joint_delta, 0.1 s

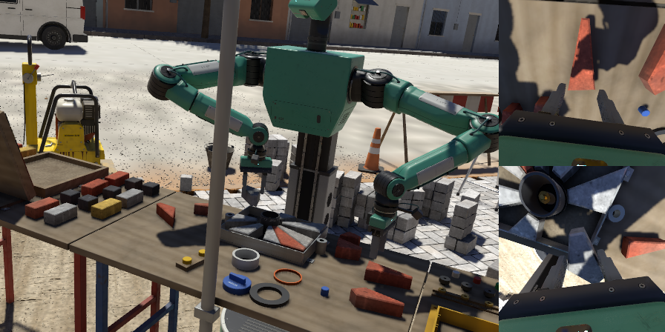R joints 85 24 -123 133 -119 68 -96, 314 -80 122, 0 1 -100, 52 -85 -1, 53. L joints 63 72 -92 110 -109 67 125, 464 409 92, 0 0 -100, 99 -13 0, 55. Torso joints 809. Base. Camera 1891 611 748, -87 -39 -30, -44 89 9

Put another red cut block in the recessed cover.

R500437499459518484398489 L487519500468508477517500 B500500500
